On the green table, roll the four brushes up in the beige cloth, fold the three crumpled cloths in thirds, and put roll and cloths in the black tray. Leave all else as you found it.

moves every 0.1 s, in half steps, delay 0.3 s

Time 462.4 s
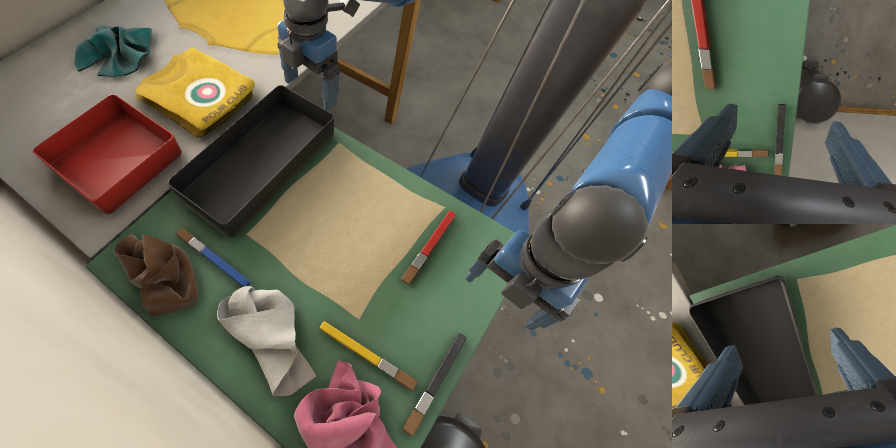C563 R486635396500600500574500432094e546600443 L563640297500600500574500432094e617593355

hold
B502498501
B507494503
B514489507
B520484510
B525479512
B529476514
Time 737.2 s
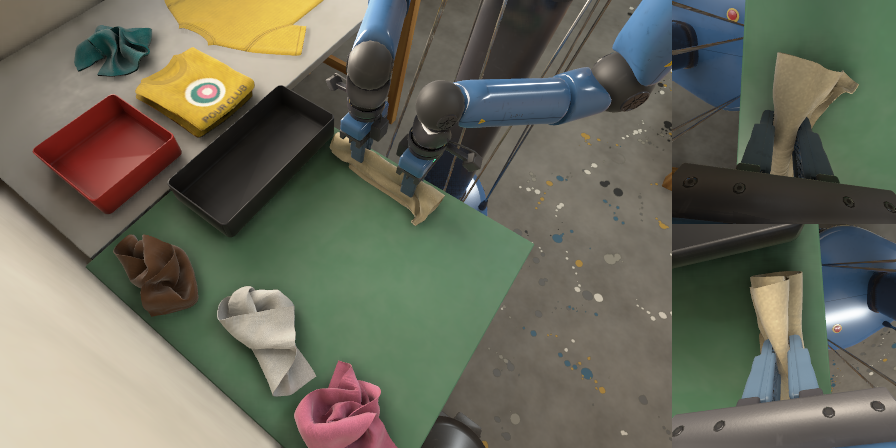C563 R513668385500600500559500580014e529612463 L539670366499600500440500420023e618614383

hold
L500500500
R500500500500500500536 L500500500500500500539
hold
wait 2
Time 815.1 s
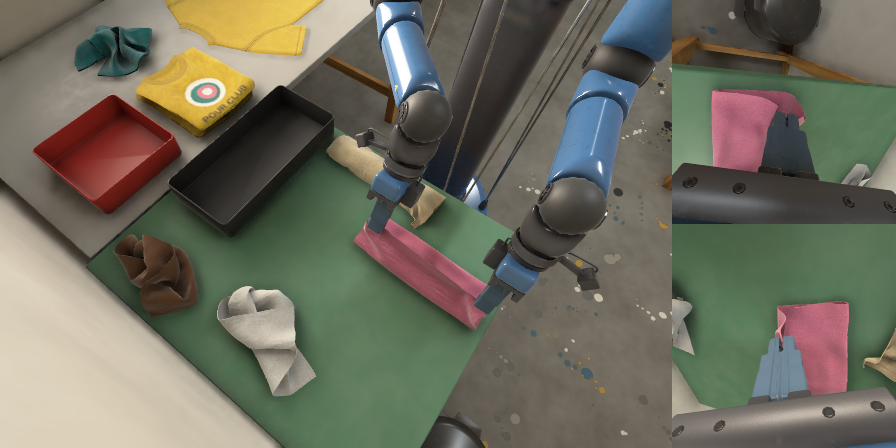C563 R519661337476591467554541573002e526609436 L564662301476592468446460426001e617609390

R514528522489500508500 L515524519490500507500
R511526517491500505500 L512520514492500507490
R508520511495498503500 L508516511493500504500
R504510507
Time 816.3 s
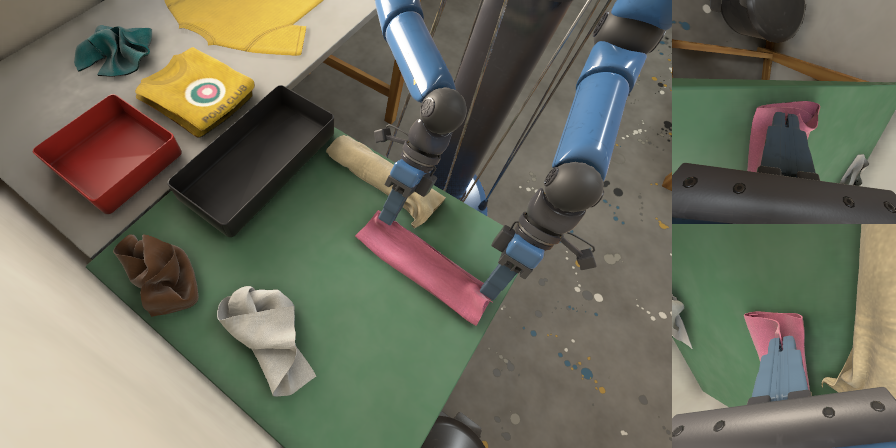C563 R525670345467583455549556567002e525610449 L570670308467583455451444433001e624606405

L500500500500500500506
L500500500
R500500500500502500510 L500500500500500500510
R500500500500502500505 L500500500500500500505
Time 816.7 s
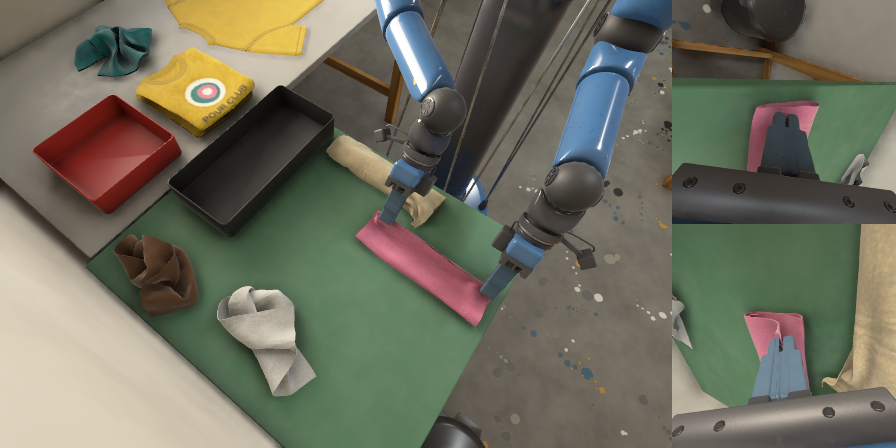C563 R525670345467583455549556567002e525610449 L569669308467583455451444433002e624606405

R500498500498500501507
hold
R501498502500500500508 L501498502500500500505
hold
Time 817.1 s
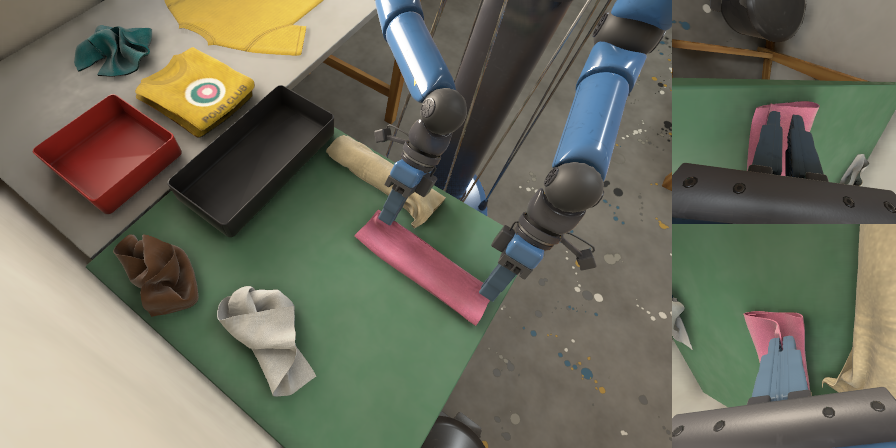C563 R525670345467583456549555567002e525610448 L569670308467583455450444433011e624606405

R501498502500500500516 L501496502500498500516
R501496502 L501496502
R501496502500500500505 L502496504500500500513
R503496501
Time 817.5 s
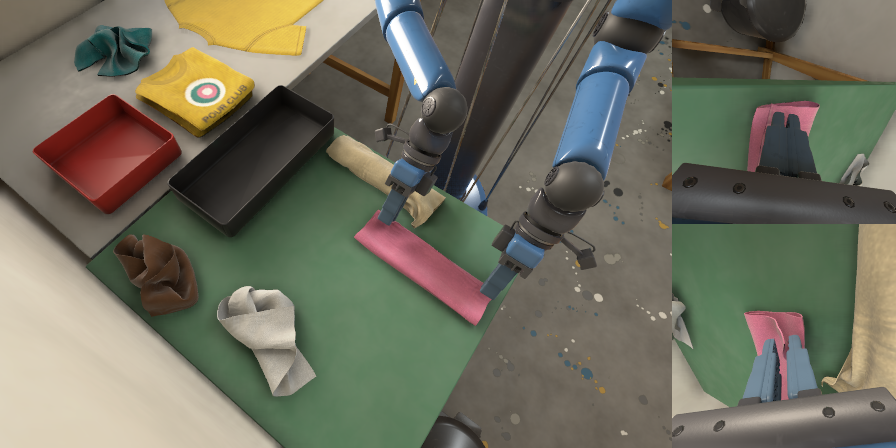C563 R525669346467583455549556567016e525610449 L570669309467583456450444433003e624606405

R504494503500500500504 L504496503500500500504
R504486507 L507490508
R507480512502500499503 L508482511502500499504
R511472517 L510474515
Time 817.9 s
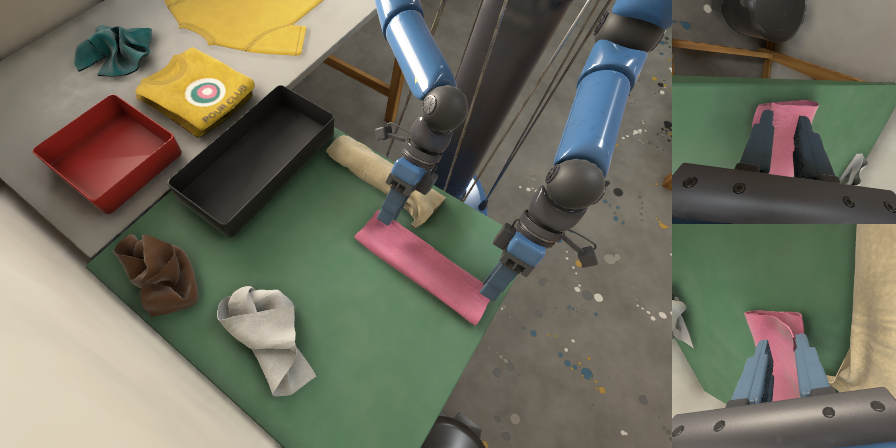C563 R525669346467583455549556567030e524610449 L570669309467583455451444433029e624606406

R514466517504500498500 L512472518503500496503
R513470516 L511474517
R509476513502500499500 L509480513502500499500
L506488506502500499500
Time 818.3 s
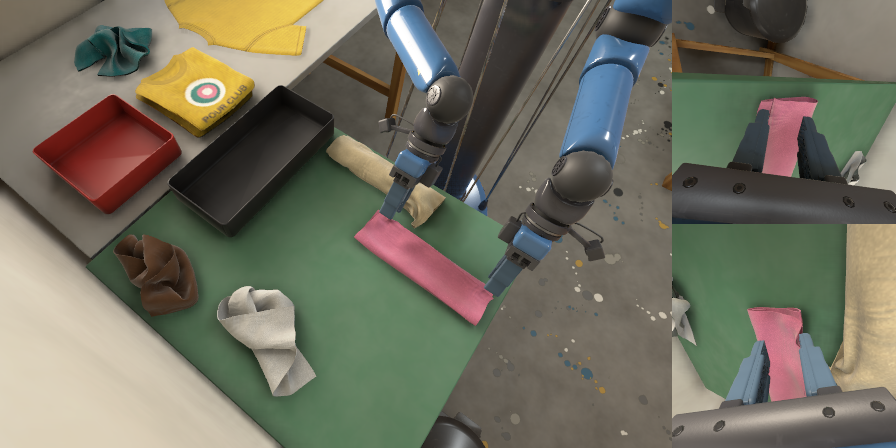C563 R527664348467583456549555567033e524610451 L572665311467584456451445432033e625605409

R501496502
L500500500
hold
hold
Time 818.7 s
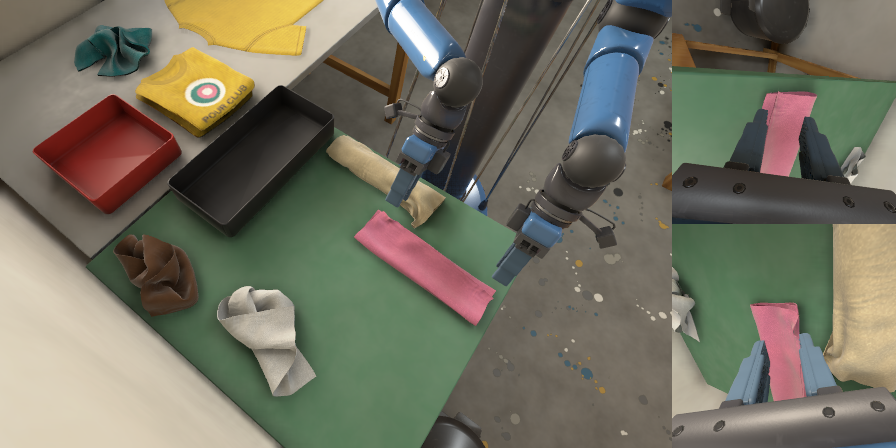C563 R529659351468584457550554568033e523610452 L574660314469585457450447432036e626604411

hold
R480484502502500499505 L482482496500500500503
R460466501502500499509 L461462492500500500507
R443456504 L442448486
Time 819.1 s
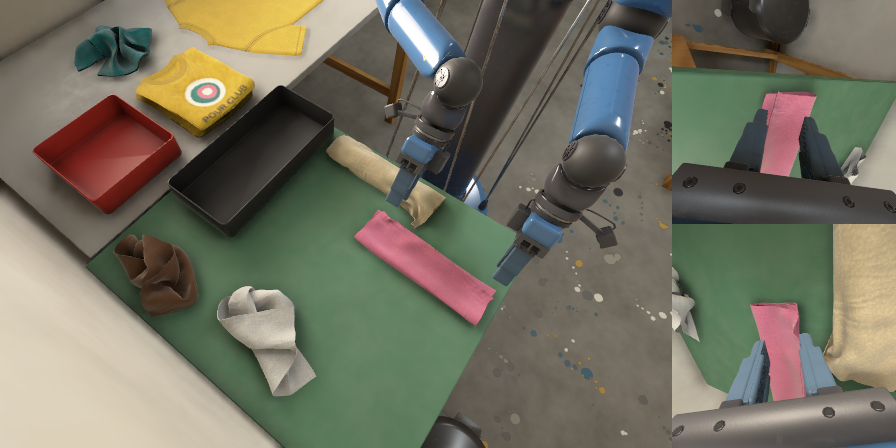C563 R529659351468584457550554568033e523610452 L574660314469585457450447431036e626604411

R433452502499500498512 L432446484500500500510
R430456497 L425452484
R433464493 L425464484
R436478487 L424480482
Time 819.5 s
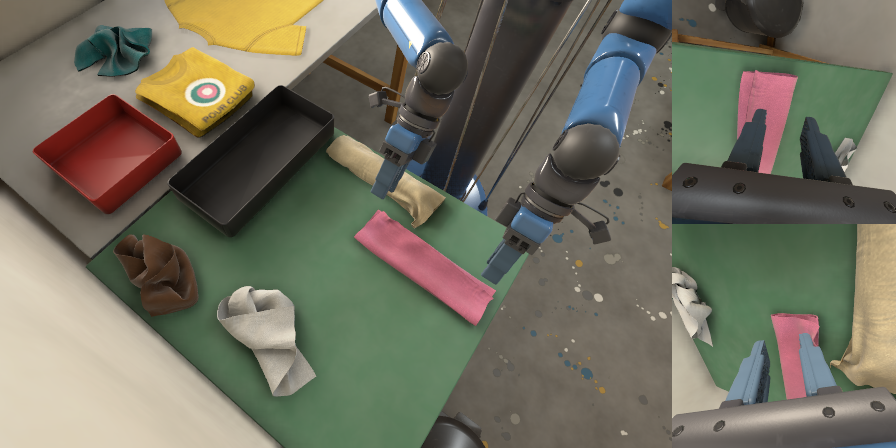C563 R519652352469585458550553569040e523609454 L564652312469585457450447432045e627606405

R438488479497502499500 L421494481499500503500
R436492474495502498500 L416500480497500504500
R433492468492500498503 L411504478497502504503
R432494467491500496500 L407504475496502505500
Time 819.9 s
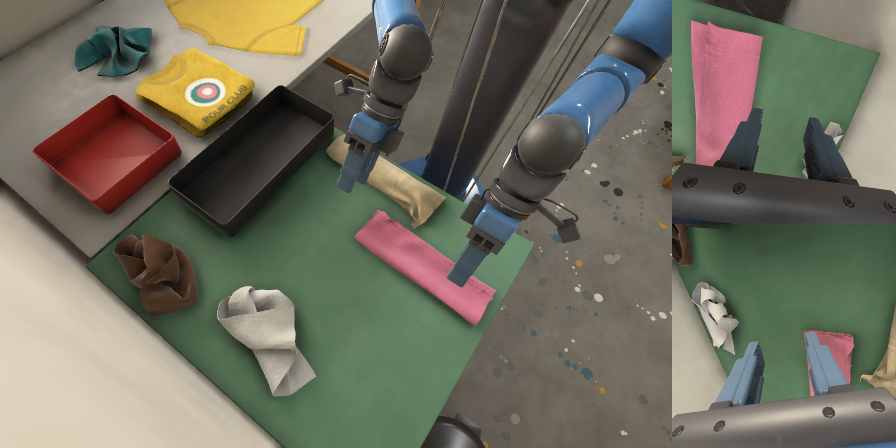C563 R505645350470585457551553568045e525609454 L547646308469585457450447432046e621609392

R433496464489500497504 L407502476496500505504
R433496461489500497500 L410504476495500503500
R438496461488502495500 L412504477495500503500
R444496464488502495500 L421504480496500505500
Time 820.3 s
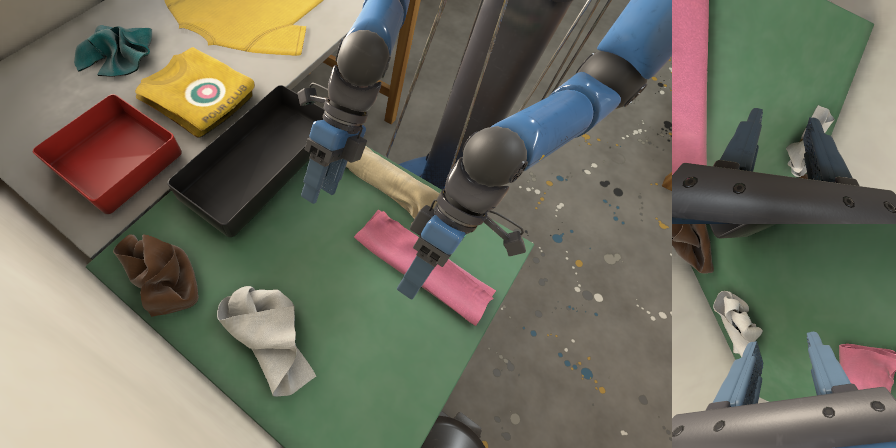C563 R490644342472583452553555565049e526610448 L528647303467583455451444433046e610610380

R451496469489500497500 L431502483496500505500
R463496477492500498500 L448502488
R474498482495502498500 L463502491496500502500
R488498491 L481500494
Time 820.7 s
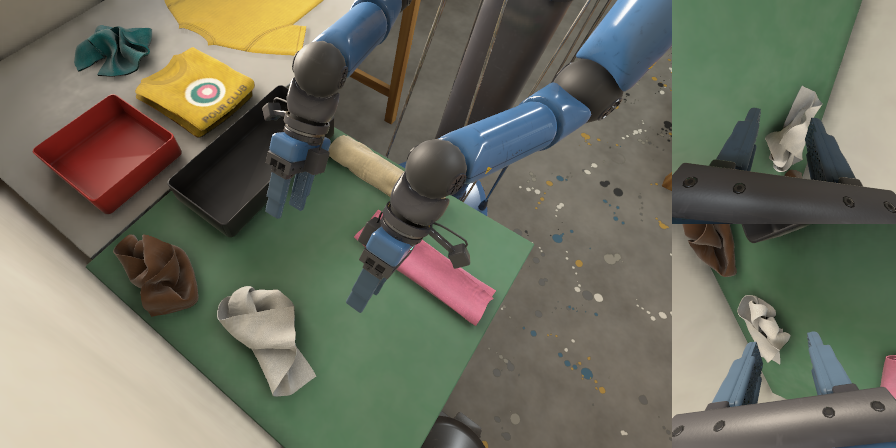C563 R476643334474580445555559560049e523610440 L509648298465580452453440435050e597608372

hold
hold
hold
R500500500
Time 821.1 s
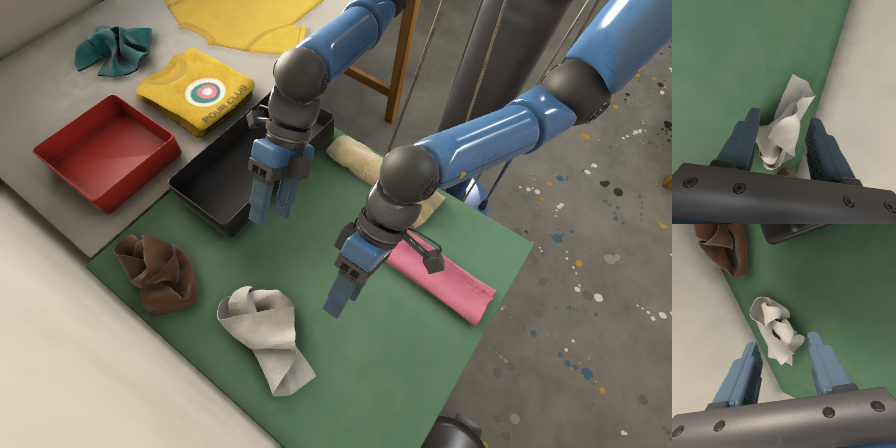C563 R471643331475578443556560557049e520609436 L502648296464579450453439436050e590606368

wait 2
R500498500
Re500512500 L500498500e500512500
Re499520498 Le499520498
Re498524496 Le499524498
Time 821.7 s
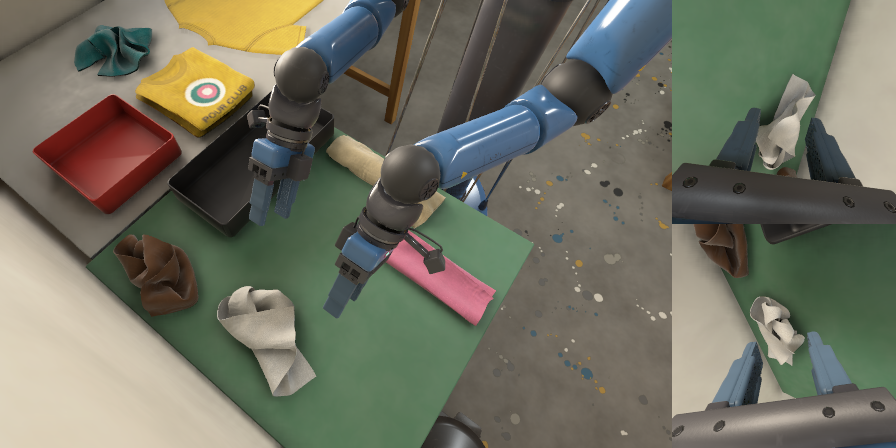C563 R472643331475578443556560557049e521609436 L502648296464579450453439436050e591606368

R500498500e498524496 Le499524498
Re497530495 Le496530497
Re496534493 Le496534497
Re495536491 Le495536496
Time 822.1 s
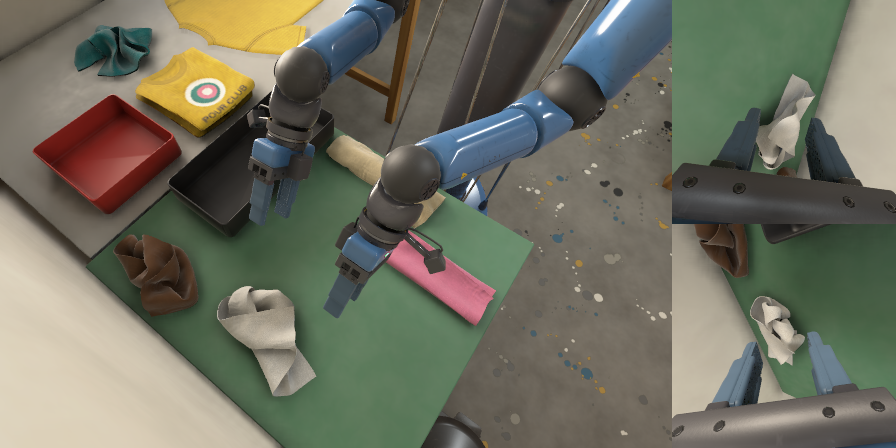C563 R472643331475578443556560557049e520613435 L502648296464579450453438436050e590610368

Re494538489 Le494536497
Re493538488 Le493538495
Re493538488 L500498500e493538495
Re493538488 Le492536493
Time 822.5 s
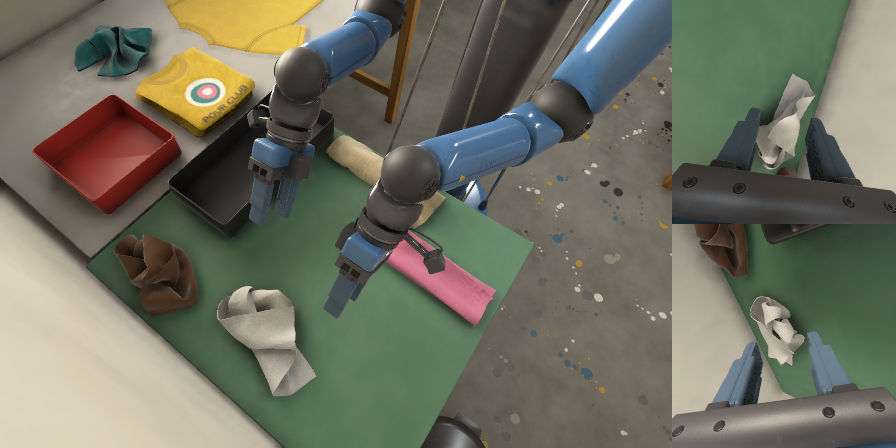C563 R472643331475578443556560557049e520620434 L502648296464579450453439436050e589617367

Re492536486 Le490536494
Re491536484 Le490536494
Re491536484 Le489536492
Re491536484 Le489536492
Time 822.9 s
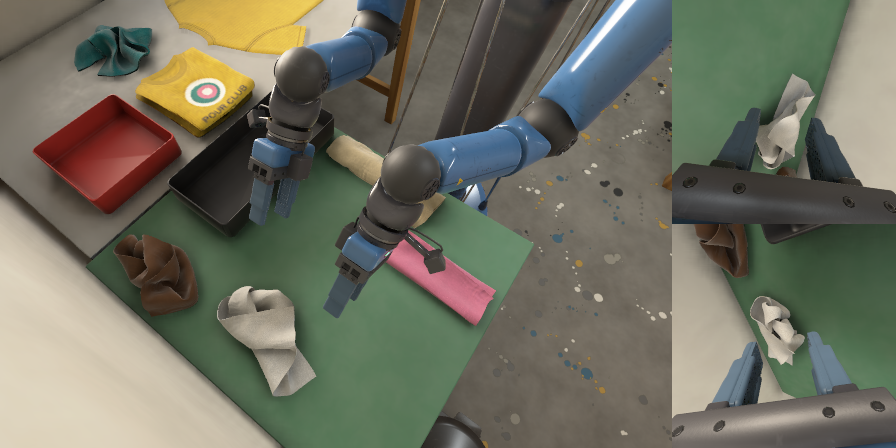C563 R472643331475578443556560557049e518628431 L502648296464579450454438436050e588625366

Re490534482 Le489534492
Re492528486 L500500500e489528492
R500500500e493522488 Le492522493
Re495518491 L500500500e493518495
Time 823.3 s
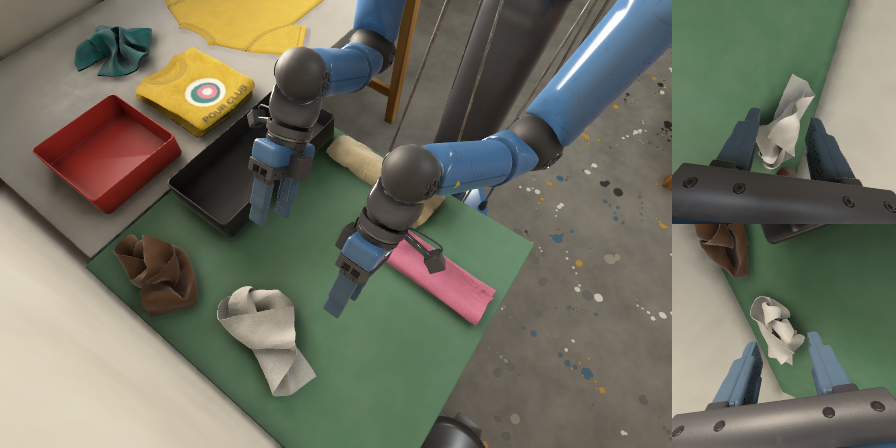C563 R472643331475578443556560557049e516636427 L502648296464579450454438436050e585633365

Le496514497
hold
hold
hold
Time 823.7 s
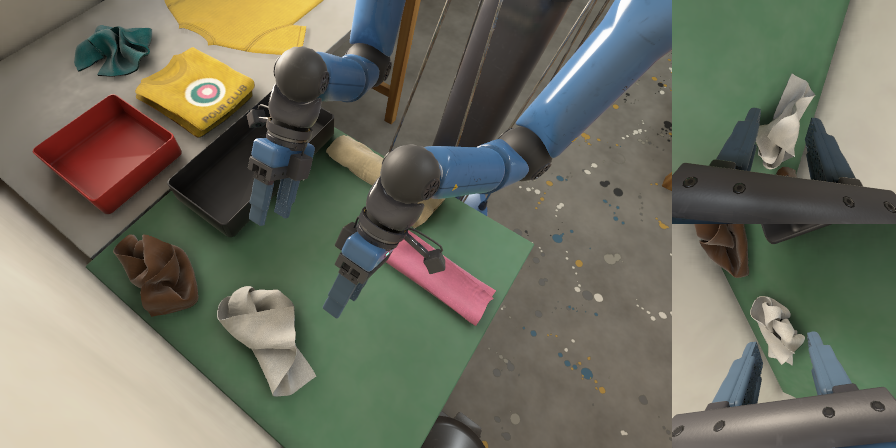C563 R472643331475578443556560557049e515642424 L502648296464579450453439436050e583639363

hold
R506502494499502503500 L514498488504496503500
R512502489500506504497 L530496475510488506500
R515502485501510506500 L542496464513484507500
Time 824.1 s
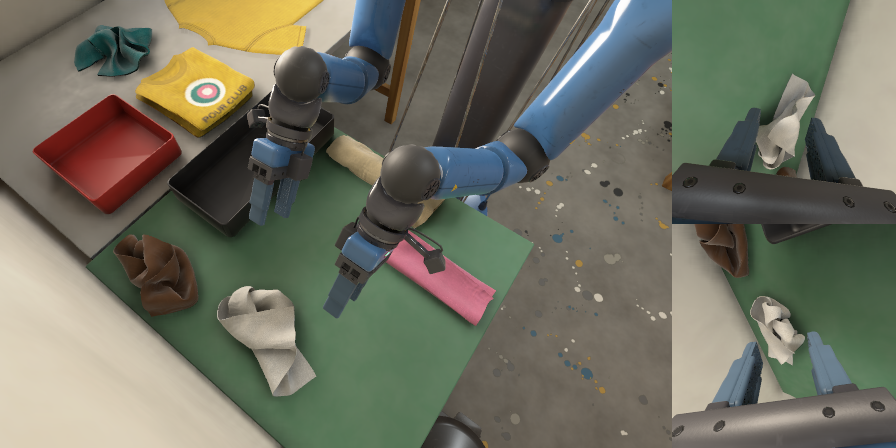C563 R472643331475578443556560557049e515642424 L502648296464579450454438436050e583639363

R516502480499512507500 L547494456514480508497
R519504476499512507500 L549494453515478510497
R519506476499512507496 L551494452516476509500
R520506473500514509497 L548494451518474508500
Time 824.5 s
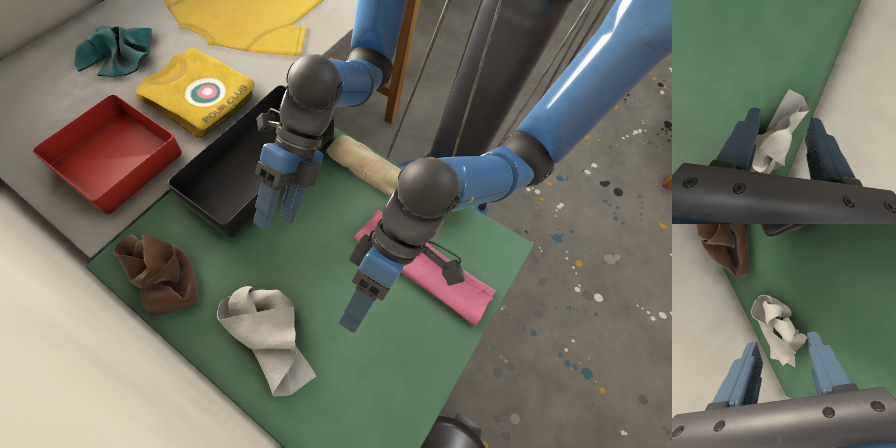C563 R474643328469577444557562554049e516642423 L509647290465581453462442428050e584639361

R519506472500514509500 L547496452518472508500
R519506472501514506500 L540498456515472508500
R516508471501514506497 L532498462515474508500
R515512469501514506500 L525500466515474508500
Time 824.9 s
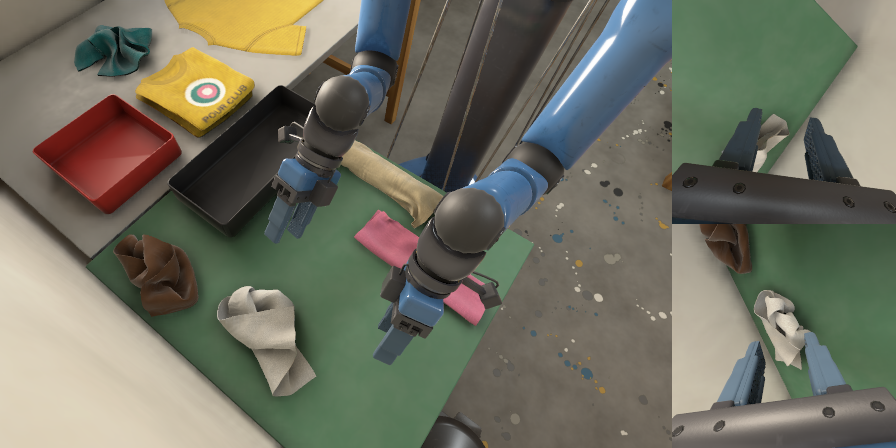C563 R478644322459575448558566548043e519642420 L520646279468584457481450415047e586638355

R513518466501516506500 L519502467515474506496
R510524460502518508500 L514506467515472506500
R509530454502518508497 L511510466515470508500
R507534451501518506500 L510512465515470508500
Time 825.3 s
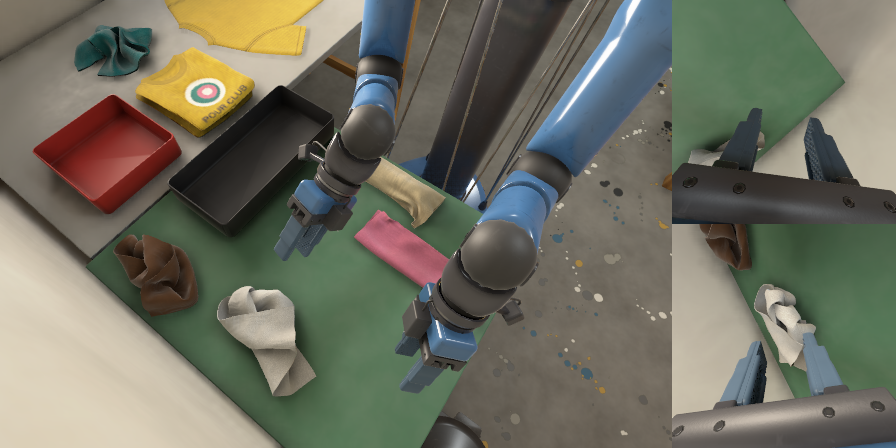C563 R482647316450573454560568542040e521640414 L526646271471587461502460408047e586635349

R505536451499518507500 L507510467515472506500
R506534456499516507500 L504510470514474504500
R504530461498514505500 L504510475512476505500
R502524470498510505500 L501508481509482504500
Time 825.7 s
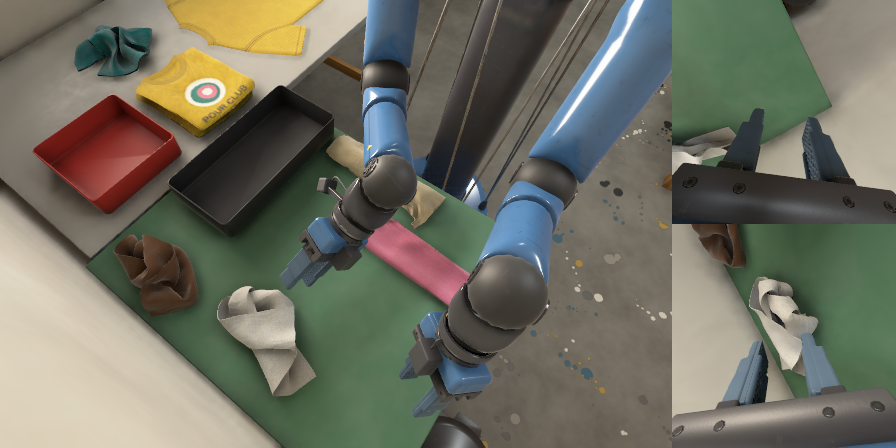C563 R484655304438570464561572533037e523635402 L529648262475591466528473408043e584631341

R502518478500508504500 L500506488505488502497
R502510487 L501502493503492501500
hold
hold
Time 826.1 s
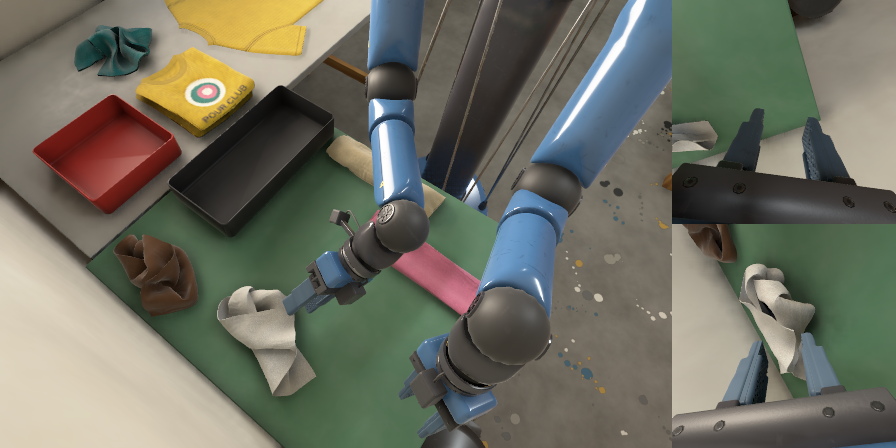C563 R484660297433567469561574528037e524631396 L529650258477592470540481411043e583629337

hold
hold
hold
R495506498
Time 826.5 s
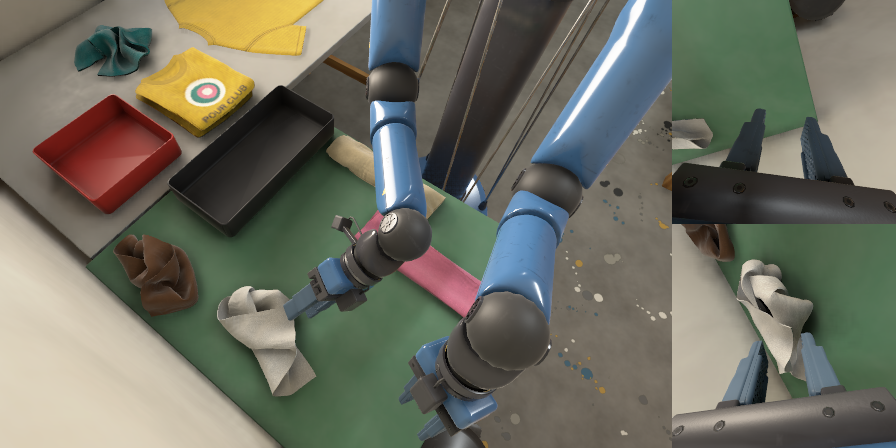C563 R484661296432567470561574527037e525629393 L529651257478593470543481412040e583628337

R489510497
R486512496500502500500
R488512495
R488512495
R488512495
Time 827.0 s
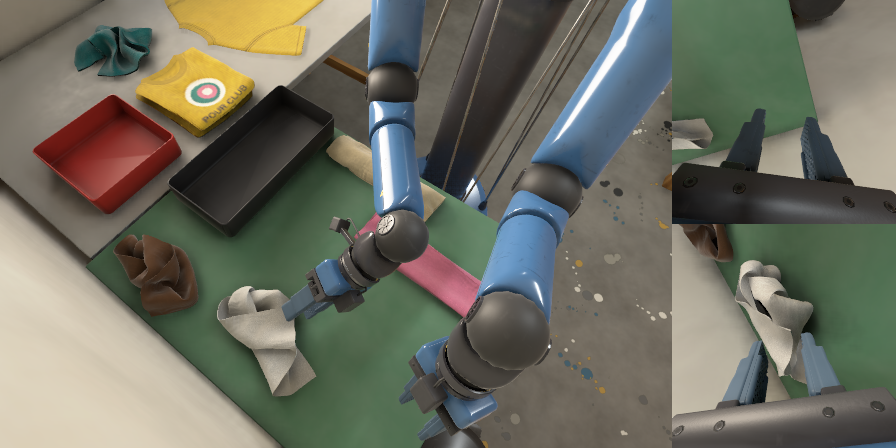C563 R483662296432567470561574528037e524629393 L529651257478593470543481411040e583628337

R488512495
R489510497499500498500
R493506499
hold
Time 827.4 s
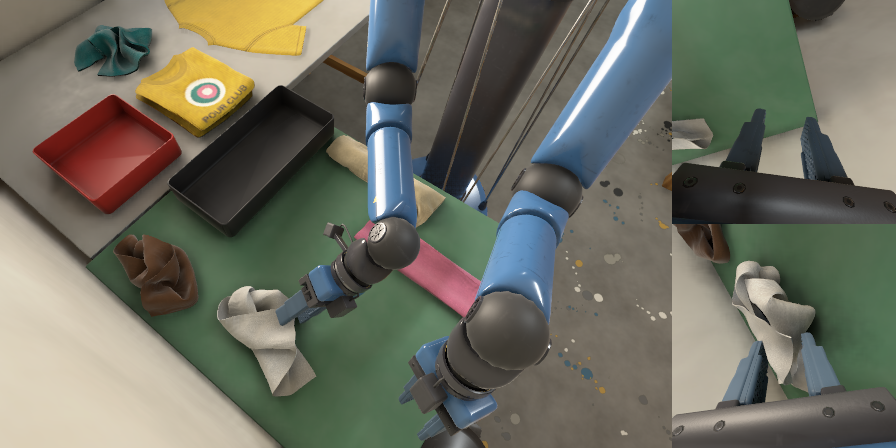C563 R480666294432567470561574527037e523628392 L529651257478593470543481411040e583628337

hold
R500500500500500500496
hold
hold
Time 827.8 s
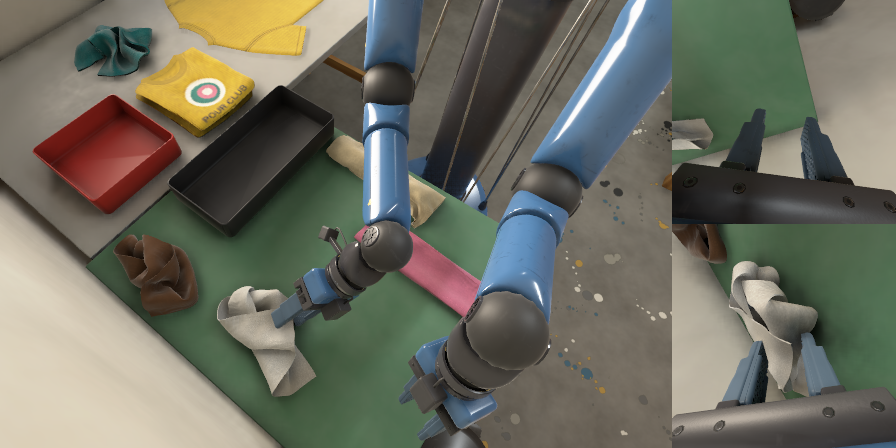C563 R479667294432567470562574527037e522628391 L529651257478593470543481411040e583628337

R500498500500500500495
hold
hold
R501500502500500500496
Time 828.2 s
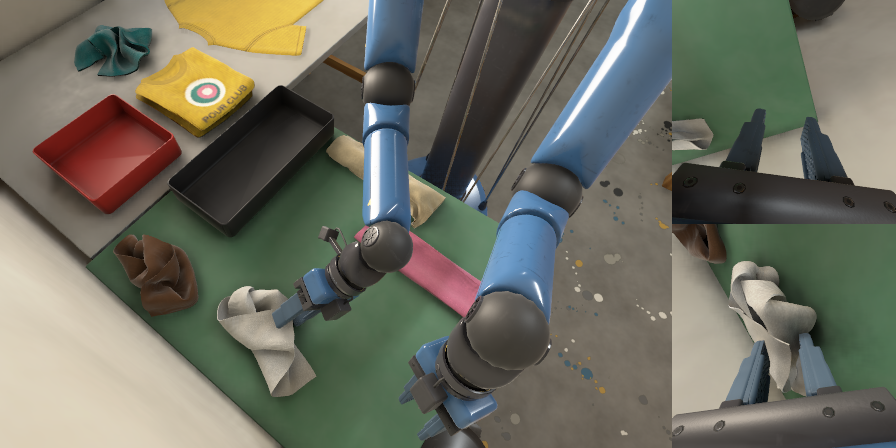C563 R479667294432567470562574527033e522628391 L529651257478593470543481411040e583628337

hold
R500500500500500500497
hold
R500500500500500500496
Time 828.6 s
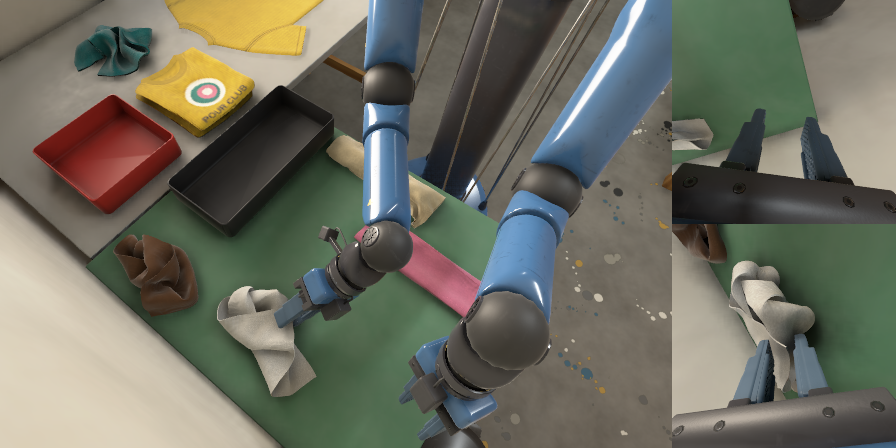C563 R479667294432567470562574527024e522628391 L529651257478593470543481411040e583628337

hold
R501498502500500500497
hold
hold
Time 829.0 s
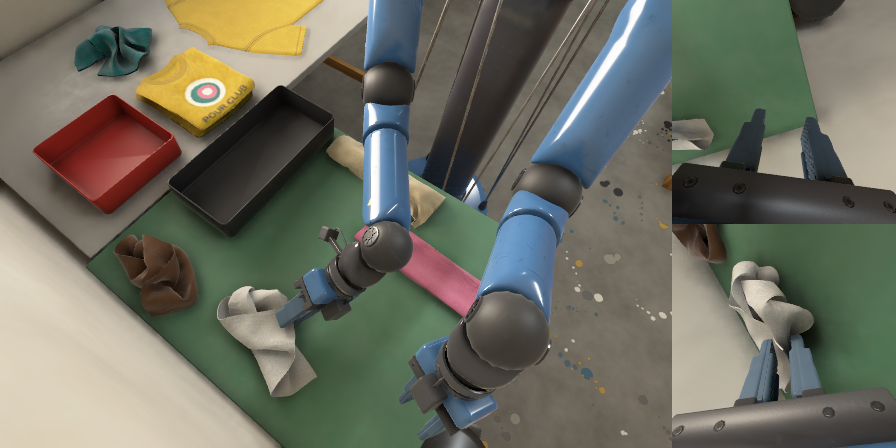C563 R479667294432567470562574527017e522628391 L529651257478593470543481411040e583628337

R500500500500500500496
hold
R500500500498500501497
hold
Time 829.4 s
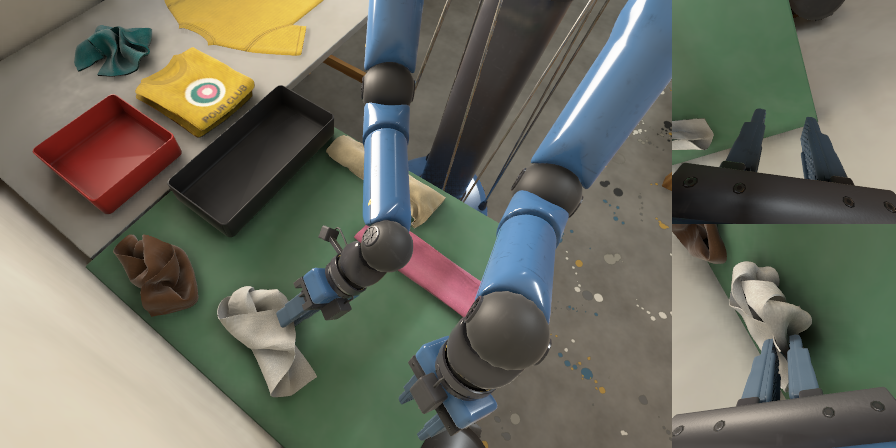C563 R479667294432567470562574527012e523628391 L529651257478593470543481411040e583628337

hold
hold
hold
hold
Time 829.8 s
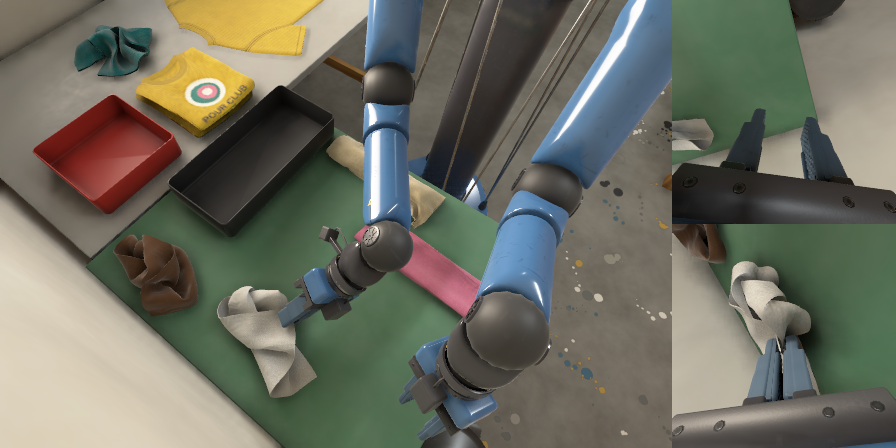C563 R479667294432567470561574526008e523628392 L529651257478593470543481411040e583628337

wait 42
R500498500500500500497
hold
hold
R501500502
hold
hold
hold
hold
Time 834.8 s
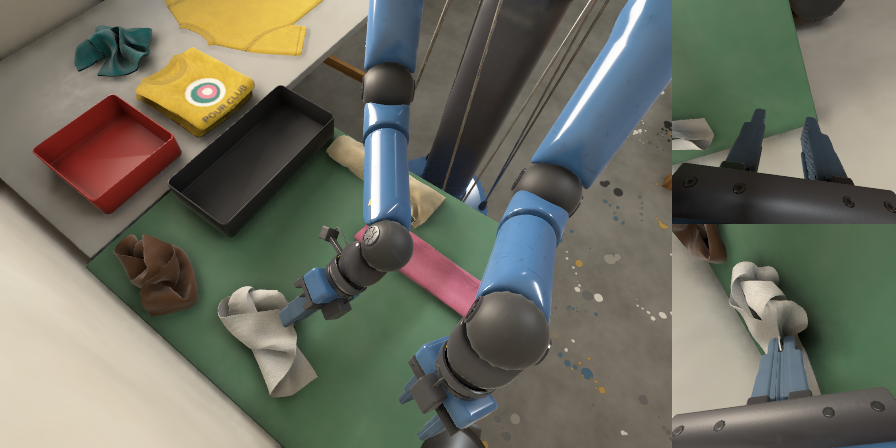C563 R479667294432567470562574526003e523628392 L529651257478593470543481411040e583628337

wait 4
R498494501502496499500 L494500501
R495486503503490496500 L488502502502498499500
R490482507502488495500 L483502502504496500500
R489480508502486492500 L478502505504496500500
R489480508502482492500 L473504505506496499500
R484480509501482493500 L472504506506496499500
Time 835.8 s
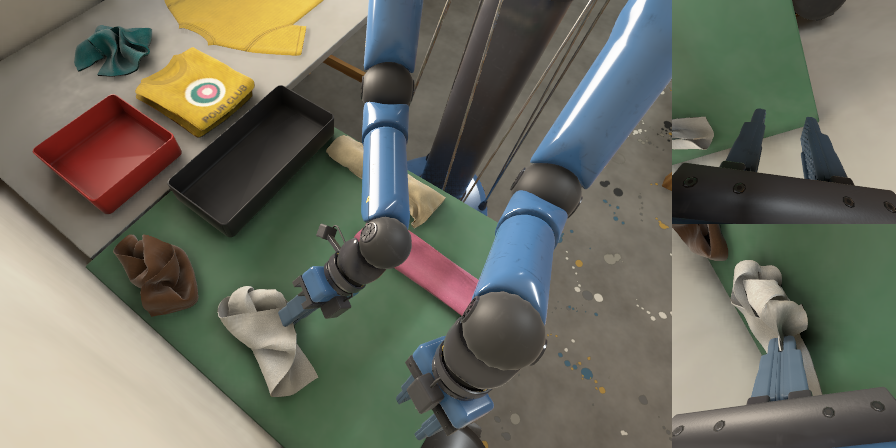C563 R478666294434568468561573529003e522629393 L528651258478593470543482412040e582627336

R484480509499482494500 L470506507506496499500
R485482510499482494500 L465506507506496499500
R485484510500482491500 L463508511507494501500
R481488511499484489500 L458510514507494501500
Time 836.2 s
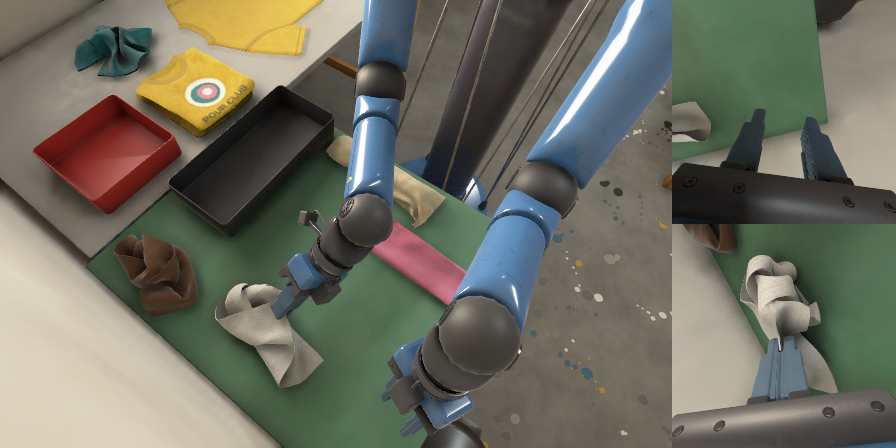C563 R475661296443572461561569538003e519632397 L523652259480594474546485412040e578625335

R477488512497482490500 L451516518509494500500
R475486513495482491500 L444518519509494500500
R475488513495482491500 L440518524509494500500
R475490513493482492500 L440518524509494500500
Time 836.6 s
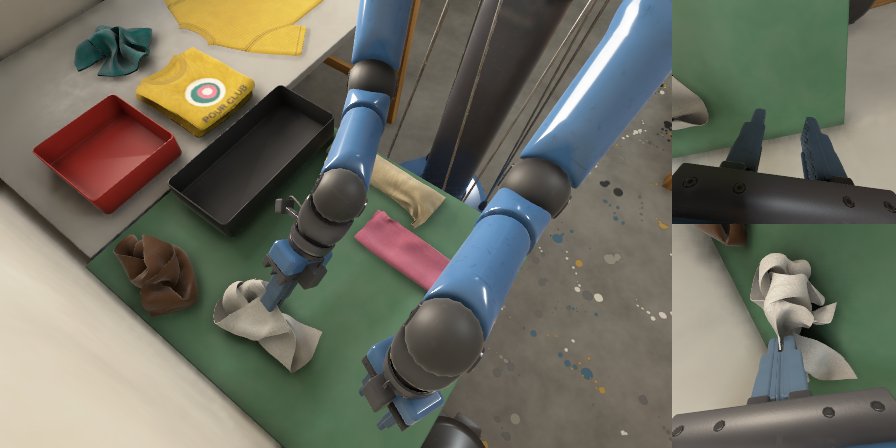C563 R472658298453575454560566545003e516634401 L514654261481596478549490414040e573621333

R477490512493484492500 L443518522507494501500
R481492511493486492500 L450516521507494501497
R484494509494488494500 L461512517507494501500
R488496507498492496500 L470508512
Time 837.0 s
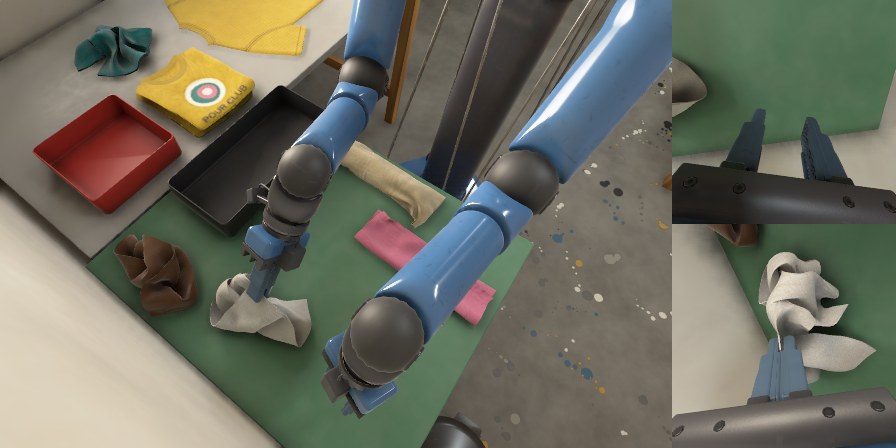C563 R466656301465576445558564551003e512635406 L501658265482597484553496416040e565615332

R493496504499496498500 L483504507
hold
hold
hold
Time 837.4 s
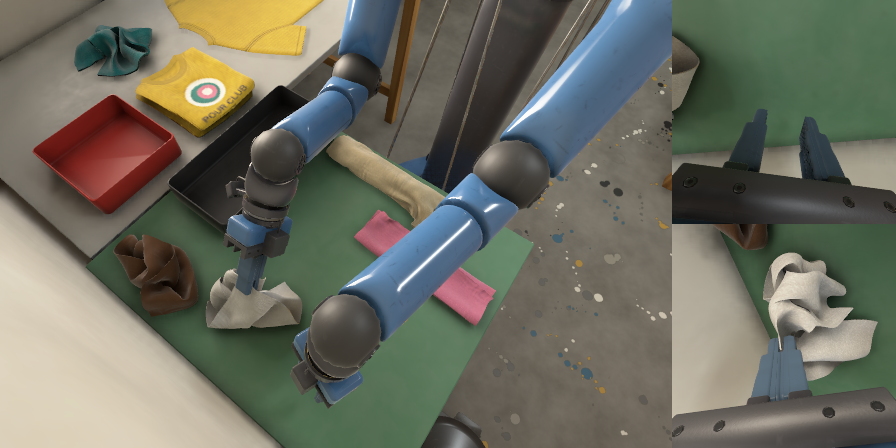C563 R462654303474575439556563554003e508636408 L492662269483598488557500418037e559609332

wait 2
R500496500 L500496500
R500486500e500490500 L500486500e499488498
R501472502e500474500 L500472500e499472498
R501460502e500462500 L500458500e499460498
